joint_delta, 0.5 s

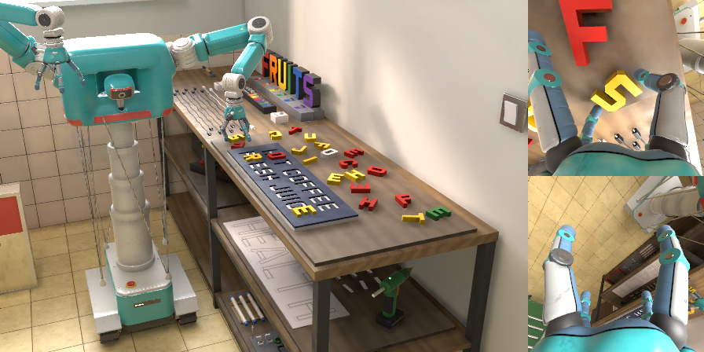R joints 141 70 -111 113 -47 82 147, 359 -217 323, 0 0 -100, 0 100 0, 126, tips 0 -73 123, 72 0 123, 0 72 123, -72 0 123. L joints 73 102 -97 136 -99 60 -24, 284 404 30, 1 0 -100, 25 -97 0, 68, tips 0 41 124, 97 0 108, 0 -41 123, -96 0 108. Torso joints 440. Base. Camera 2445 -270 844, -86 31 -40, 35 94 -2

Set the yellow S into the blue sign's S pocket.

L500500500500500500500473t500487498i502500498m500514498r498500498 B500500500
